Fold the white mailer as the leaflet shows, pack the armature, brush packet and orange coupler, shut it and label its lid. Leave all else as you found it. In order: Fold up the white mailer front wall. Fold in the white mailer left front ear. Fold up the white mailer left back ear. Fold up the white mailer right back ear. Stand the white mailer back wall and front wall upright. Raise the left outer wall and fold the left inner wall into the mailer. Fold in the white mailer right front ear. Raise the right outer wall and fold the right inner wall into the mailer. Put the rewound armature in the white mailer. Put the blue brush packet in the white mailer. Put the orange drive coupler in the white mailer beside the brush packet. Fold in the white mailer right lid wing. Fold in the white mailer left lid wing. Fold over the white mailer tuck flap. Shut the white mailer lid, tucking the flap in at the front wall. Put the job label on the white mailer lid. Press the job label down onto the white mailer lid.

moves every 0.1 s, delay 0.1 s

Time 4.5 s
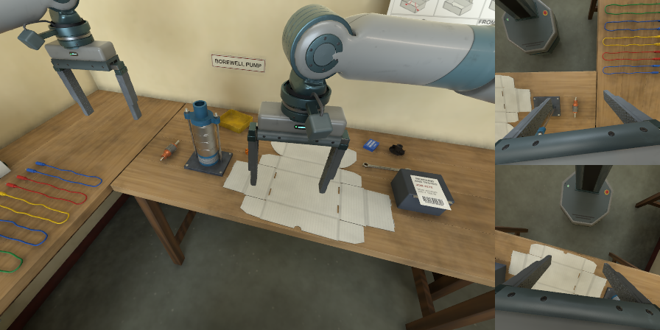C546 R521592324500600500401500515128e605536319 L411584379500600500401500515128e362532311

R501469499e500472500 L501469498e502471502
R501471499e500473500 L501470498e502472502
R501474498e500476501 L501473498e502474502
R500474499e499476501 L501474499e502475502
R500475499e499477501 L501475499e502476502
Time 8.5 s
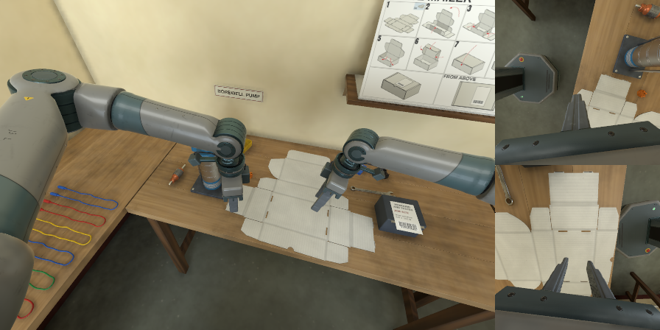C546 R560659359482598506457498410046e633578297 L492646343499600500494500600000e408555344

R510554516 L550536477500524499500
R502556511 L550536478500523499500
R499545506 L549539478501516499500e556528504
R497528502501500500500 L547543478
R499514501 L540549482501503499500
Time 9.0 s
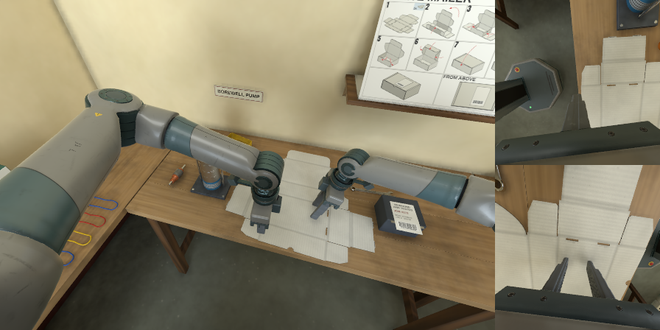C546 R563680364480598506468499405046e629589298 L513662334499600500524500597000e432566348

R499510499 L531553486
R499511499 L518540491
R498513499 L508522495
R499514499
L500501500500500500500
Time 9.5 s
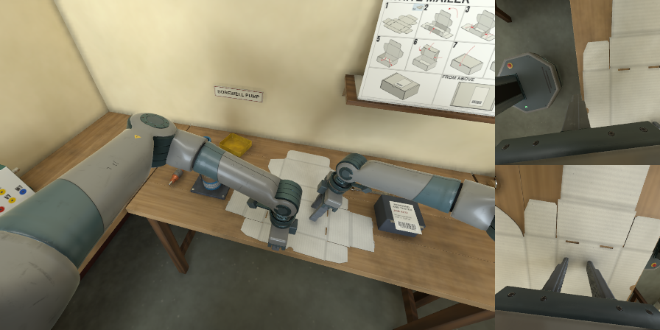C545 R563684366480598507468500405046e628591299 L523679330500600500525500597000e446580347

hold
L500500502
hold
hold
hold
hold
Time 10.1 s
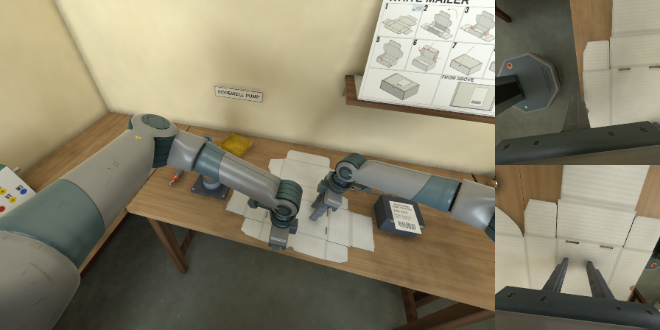C545 R563684366480598507468500405046e627592299 L523679331500600500525500597000e447580348

hold
hold
L499499501
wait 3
R497514490 L498500490
R495514482e504505494 L496500480
R493514473 L494500472
R491514465 L493499470
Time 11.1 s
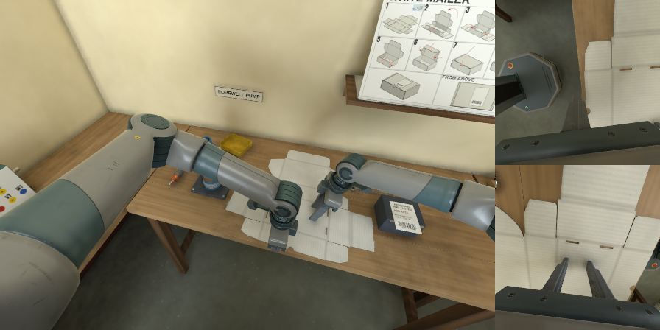C545 R563683365480598507468501405045e628591298 L523679328500600500525500597000e446580347

R491514462 L494498477
R492514463
R494514471
hold
R499514491
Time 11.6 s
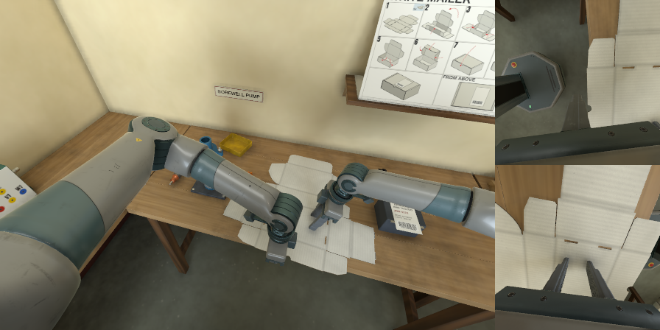C545 R560683355480598508468501405044e632591294 L521678320500600500525500597000e446582346

R500514496
R501514497
hold
L500500500
hold
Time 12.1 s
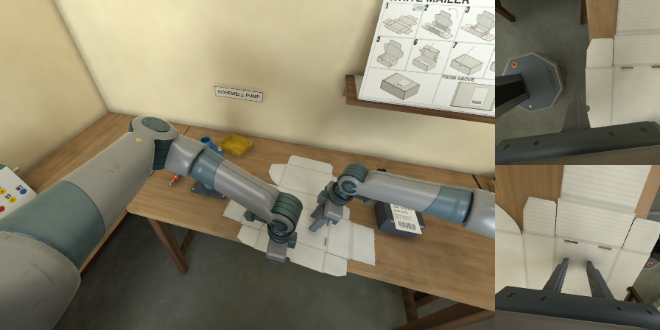C545 R560683355480598507467500405045e632591295 L521678320500600500525500597000e446582347

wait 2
L496509504500502500500
L493518508500504499500
L493521508e494508498
L496517505
L499509503500501500500
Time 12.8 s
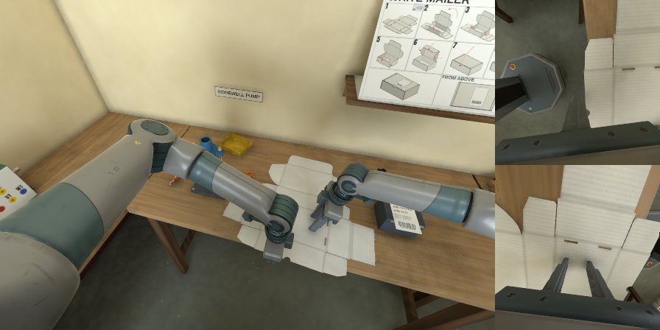C545 R560683355480598507467500405045e632591295 L519683322500600500528500596000e445584346

L501504504
L503501508
L503500510
L503499508499500499500
L502497506499500497500
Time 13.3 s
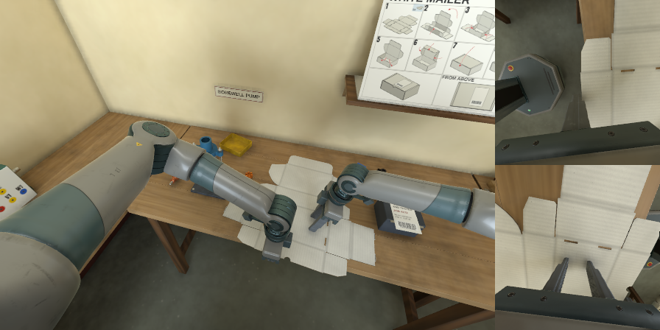C545 R560684355480598507467500405045e632591295 L520685324500600500529500596000e445584346

L502496505499500493500
L502494505498500488500
L502492505497503485500
L503489506496507484500
L503486508497509489500
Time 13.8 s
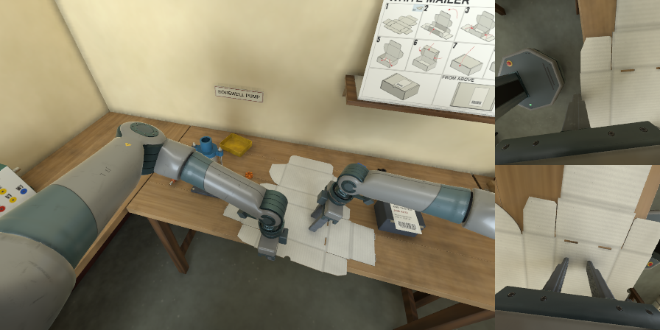C545 R560684355480598507467500406045e632592295 L520684325510599496530501595000e437585346

L503483508499509493500
L504481509500506497500
L505480511
L507478515
L508477518
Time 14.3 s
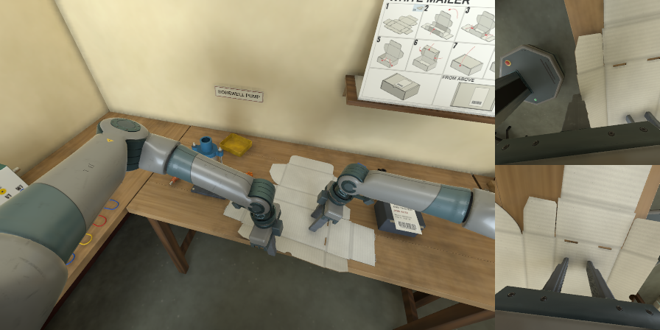C545 R561684355480598507467500406045e632592295 L521678327519598490540502592000e430582347

L510478522502498499500
L511481525502496499500
L514488534502496499500e508489503
L517495542501496499500e515492503
L519507549e518502501
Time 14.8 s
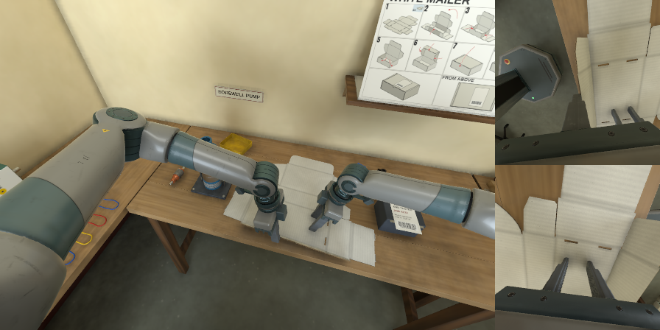C545 R561684356480598507467500406045e632592295 L524670334519598491538501593000e432576348

L518515547e520508500
L512514533e515511499
L507510518501500500500
L502504507
hold
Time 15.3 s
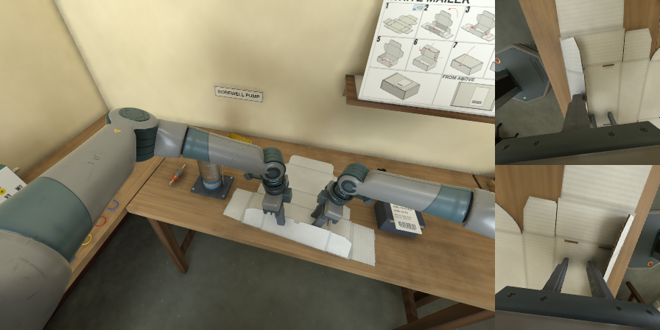C545 R560683355480598507467500406045e632591295 L530673349520598491536501593000e438577348

hold
L494492486
L488486469
L482491454500501500500
L478502451501502500500
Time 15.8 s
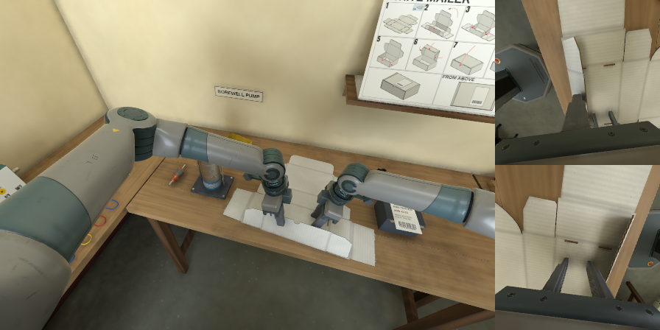C545 R560683355480598507467500406045e632591294 L528671346520598492536500593000e436576348

L468511468506501500500
L458515489512499500500e465503495
L451517508516498499500
L450519517518497499500
L453521525518497499500
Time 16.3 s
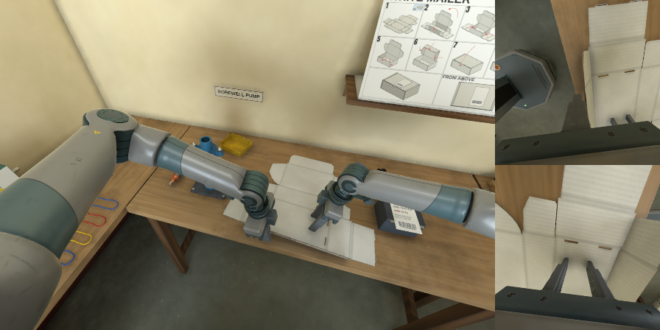C545 R560683355480598507467500406045e632591294 L515675336520598503536490593000e424577347

L460521532518497500500
L475515542513498500500
L491509546
L511502547
L526500542e528491510
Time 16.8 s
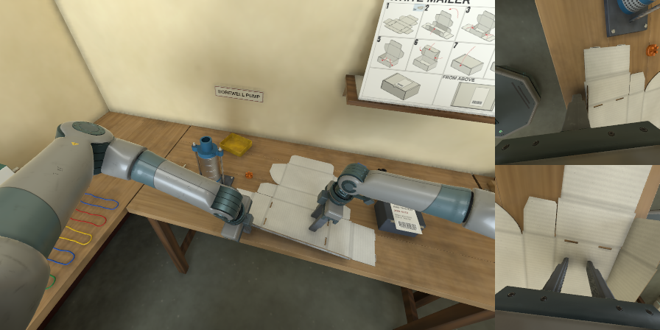C545 R561683355480598507467500406045e633591295 L501682350521595524532470590000e411581343

L539499530
L547499517
L549499498
L547500483
L537500467
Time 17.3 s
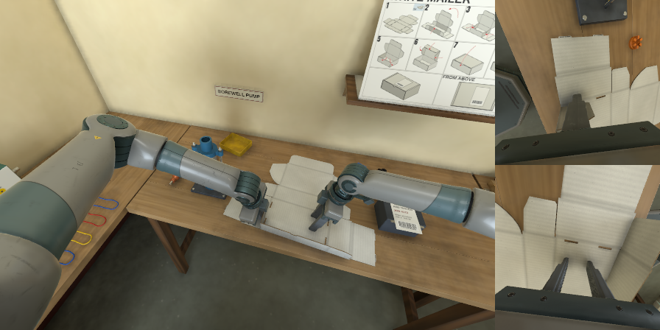C545 R560683355480598507467500406045e632591294 L515682361520595525533470590000e426580346

L526500460
L514500468e515507499
L506500482
hold
hold
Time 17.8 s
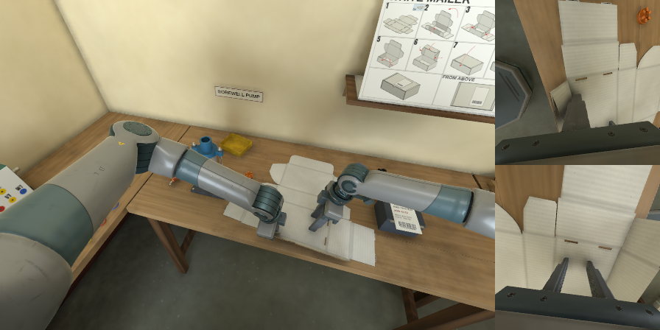C545 R560683355480598507467500406045e632591294 L525682349520595526532469589000e436584346

hold
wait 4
L500500500
L496500513
L491500527
L479500537
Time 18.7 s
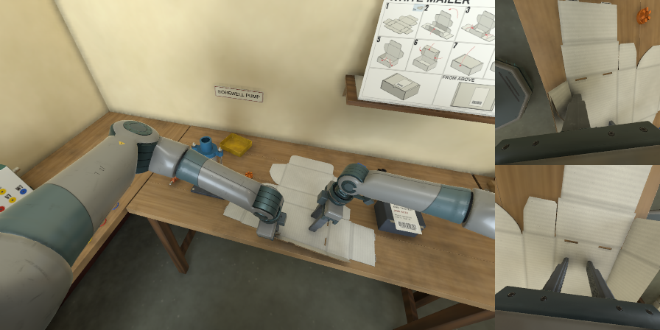C545 R560684355480598507467500406045e632591294 L525682350520595525532469589000e436584346

L468500534
L458500523
L455499514499499500500e462488497
L465495522496495502500e477484500
L478490537492490504500
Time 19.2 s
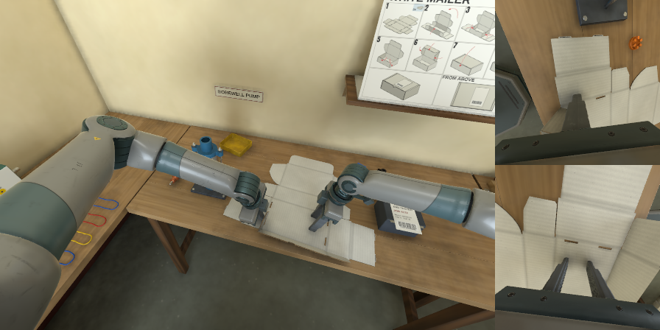C545 R560683355480598507467500406045e632591294 L511682362520595524532470590000e424580346

L491489552489486506500
L498492558488484507500
L501496560487483507500
L503499559488484507500
L503500553489485506500
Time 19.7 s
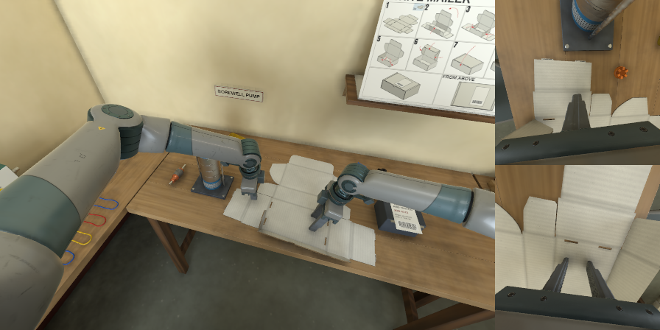C545 R560683355480598507467500406045e632591294 L507679383508599512515487598000e429575348

L503501548490487505500
L502501539492488505500
L501501525495492503500
hold
hold
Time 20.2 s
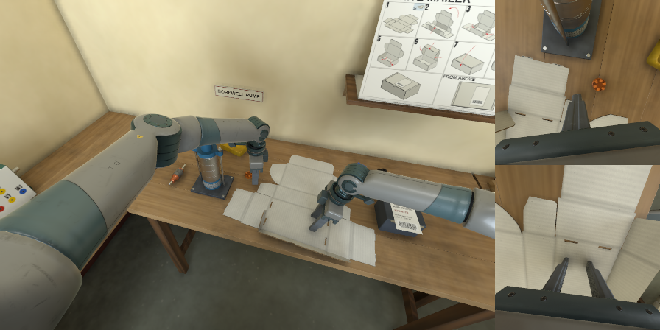C545 R560683355480598507467500406045e632591294 L509679400501600499498501600000e449580347

hold
hold
L500500500
hold
hold
L501500499
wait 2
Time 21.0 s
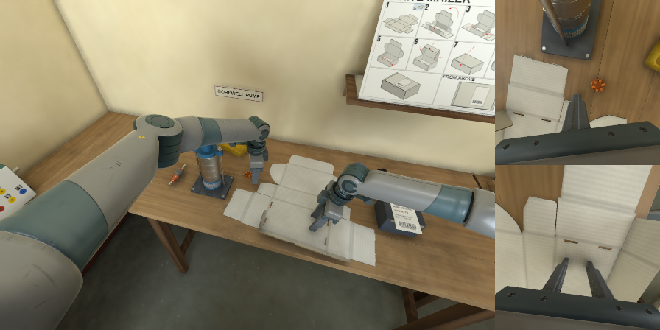C545 R560683355480598507467500406045e632591294 L509679400500600500498500600000e450580347

hold
L500508502500501500500
L500515503
L500518503
L501515502500501500500
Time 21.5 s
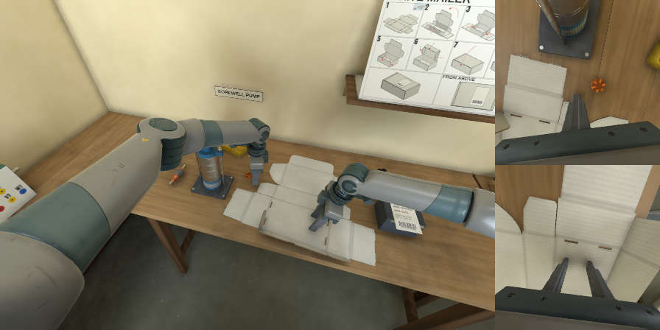C545 R560683355480598507467500406045e632591294 L509682401500600500499500600000e452582346

L502509500e511505497
L504505498
L508502497
L512502495500500500500
L512501495
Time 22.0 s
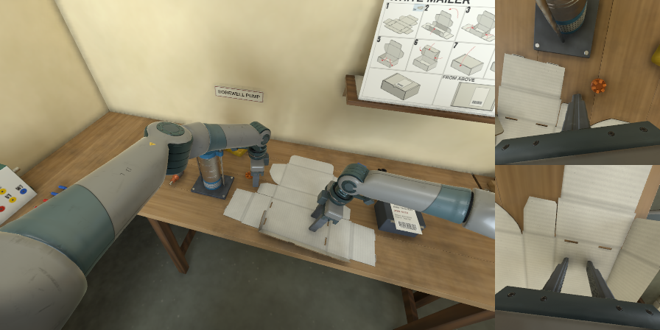C545 R561683355480598507467500406045e633591294 L510685401500600500499500600000e455584345

L508499496
L507497496
L507493496
L508488496
L510484495
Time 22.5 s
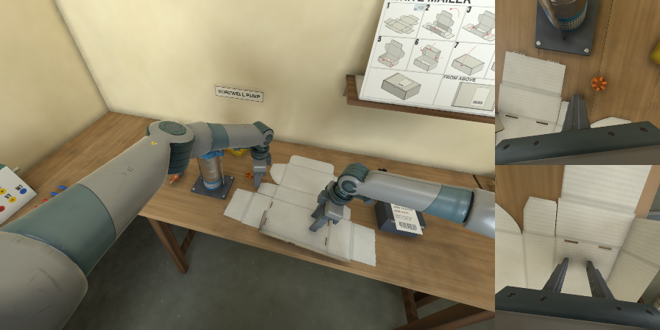C545 R561683355480598507467500406045e633591294 L511684401498600500499499600000e456584345

L512481494
L515479493
L519478492
L522478490
L526479489498500497500
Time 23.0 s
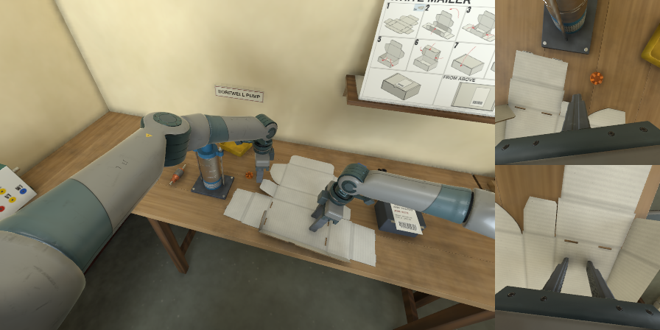C545 R561683355480598507467500406045e633591294 L514675400498600501499499600000e455579347

L529484487498500495500e509492501
L536493485496500492500
L540502484496500489500
L542510484495500486500
L541519483495500486500
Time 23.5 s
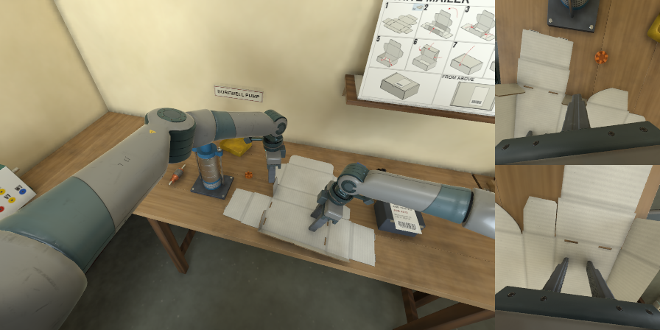C545 R560683355480598507467500406045e632591294 L527671394507600497499503600000e458576347

L535531485495500488500
L528537489496500490500
L517530493
hold
hold
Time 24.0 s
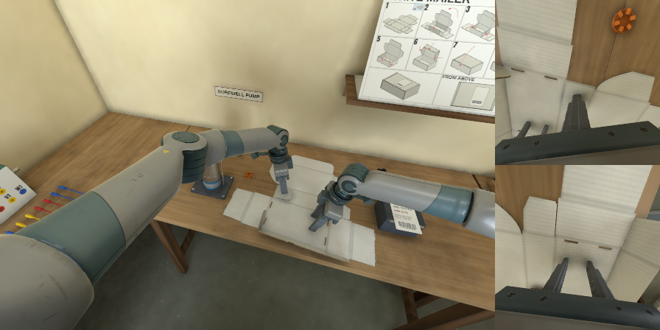C545 R560683355480598507467500406045e632591294 L539682390522597491500510600000e464588342

hold
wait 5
R500511496 L501501499
R502499495 L496489501501500502500e496489504
R504484495 L488476504502500504500e489478509
R505470494 L477466509503500507500
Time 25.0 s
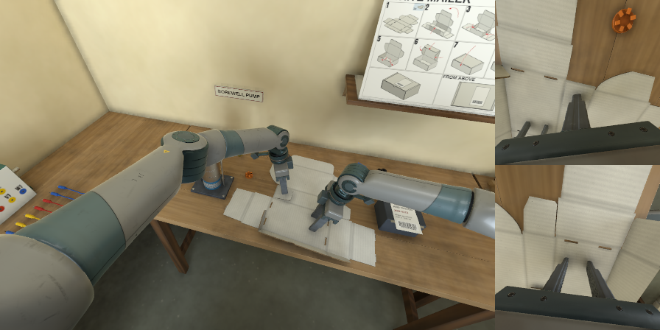C545 R560683354480598507467500406046e632591294 L538681389521597491500509600000e464588342

R504458496 L466466511504500510500
R502466496 L459476512504500511500
L457485512504500511500
L469478503503500508500
L484466493e485473507
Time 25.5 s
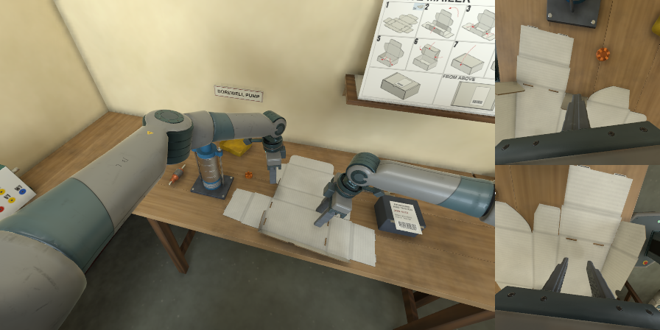C545 R562672353480598507468500405046e636585292 L525671394507600497499503600000e456577346

L495467489
L498479491
hold
hold
hold
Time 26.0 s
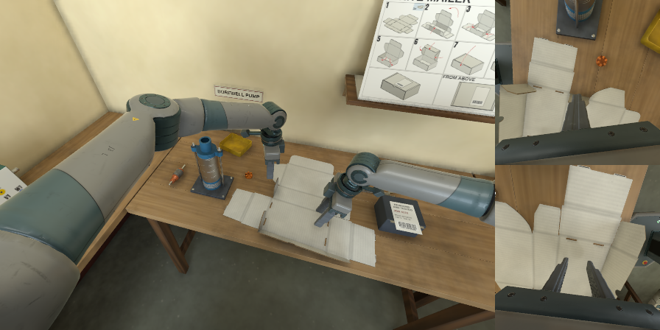C545 R562672353480598507468500405046e636585292 L522662392505600498499502600000e451569348

hold
hold
R499499498
R498498498 L498499498
L498499498
hold
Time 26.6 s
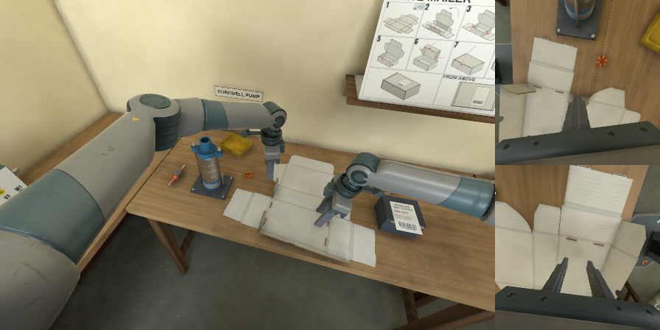C546 R562672352480598507468500405046e636585292 L522662392505600498499502600000e451569348

hold
hold
R507498500499507499494 L508492478500507497540
R514496501498515499500 L516487457500514494540
R521494502497521499500 L523487440500520492527
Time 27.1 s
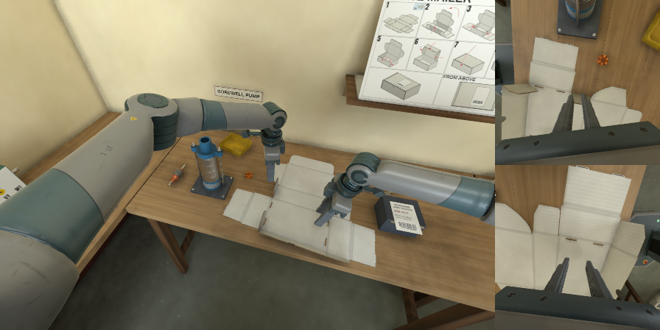C546 R563672352481598507464499407040e636585291 L523661388506600498503502600034e450569348

R523493501497523499500e508494494 L524496438499522491500e485502500
R523494502497523498500 L520519448499522490500e490519498
R523494503497523498500 L515543461498521490500e495534495
R523495503497523498500 L510561475499515493500e503545492
R523494503497523498500 L508565485e512547490
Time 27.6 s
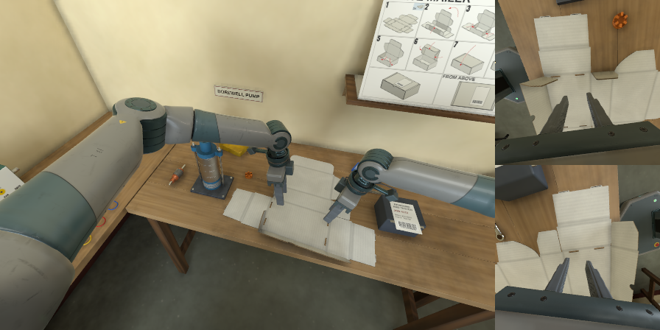C545 R572669354485599508436496423040e639583289 L532667368517598493533501594046e443571348

R523494502497523498500 L506549491e515535492
R523494502497523498500 L503529495
R523494502497523498500 L500513498
R522495503497523498500 L498508499
R522498503497523498500 L498510499
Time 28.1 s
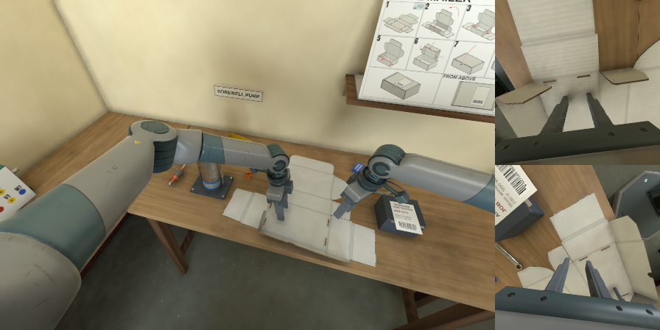C546 R582667355490599508414495449040e642581286 L534683365519598492537500593046e446584345

R523500503497523499500 L499514499
R523503504497523499500 L499515499
R523506505497523499500
R522509506497524498500
R521512506497524498500
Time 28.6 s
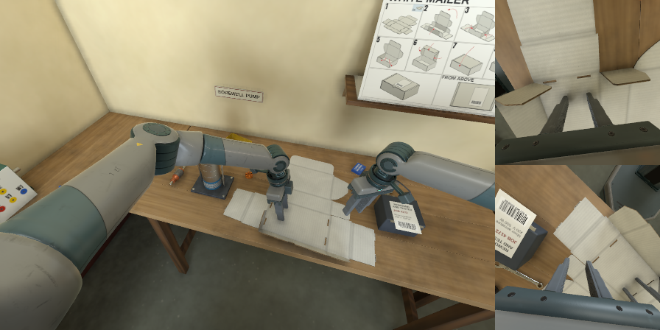C545 R592668358494600506402495480040e644581286 L534684366519598493537500593046e447585346

R519513506497523498500
R519514506497523498500
R518514506497523498500e495504505
R518515506497523498500
R517515506497523498500
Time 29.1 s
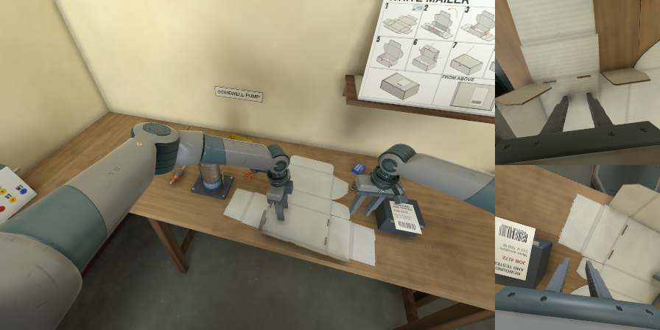C545 R601674360498600503401497514040e642584286 L534683366519598493537500593046e447585346

R516515506497522498500
R511511504498516499500
hold
R502501501
hold
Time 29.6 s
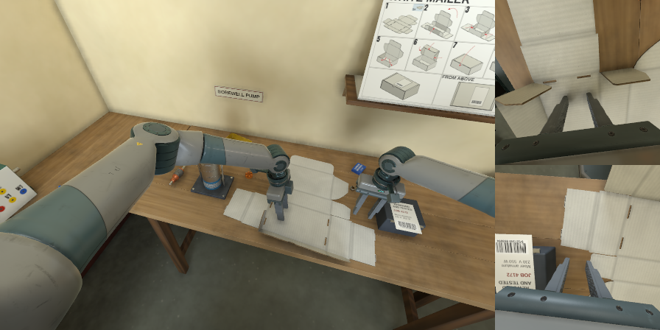C545 R606679361500600500407500537040e640586288 L534683366519598493537500593046e447585346

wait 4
R500500502
hold
hold
hold
R499500501
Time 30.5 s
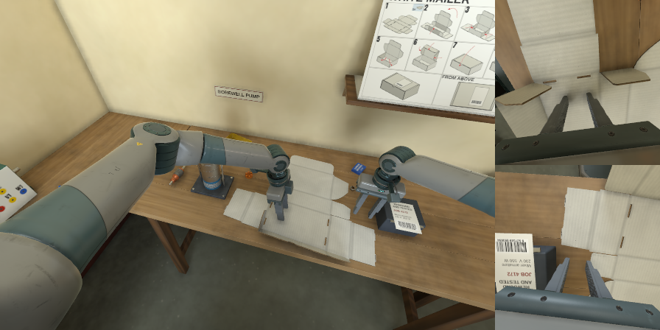C545 R606679362500600500407500537040e640586288 L534683366519598493537500593046e447585346

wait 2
R500509501
R500516502
R500520501
R500516501500500499500
R498510501
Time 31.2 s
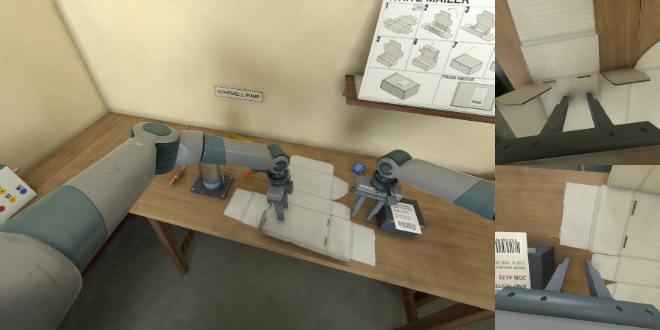C545 R606683362500600500407500537040e639588289 L534683366519598492537500593046e447585346

R496504502
R493501503
R490501504
R491500504
R492499504
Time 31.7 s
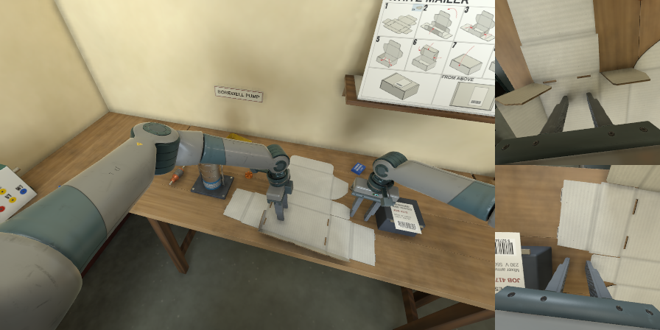C545 R605685363501600500407501537039e637590290 L534683366519598493537500593046e447585346

R493496503
R492493503
R491487503
R490483504
R488481505e501490503 L499515499
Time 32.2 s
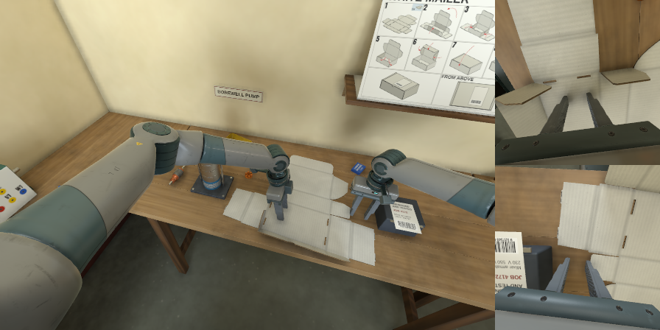C545 R604682363502600500407502537039e637589290 L534683366518598493537500593046e447585346

R486480505
R482478506
R478478508
R474479509
R471483510
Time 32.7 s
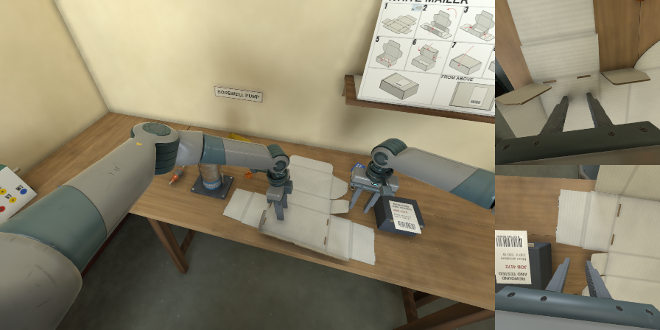C545 R601673365502600500407502537038e637585292 L534683367518598493536500593046e447585347

R464492513
R457502516
R455509518
R456517517e467511525
R462529514e468516520
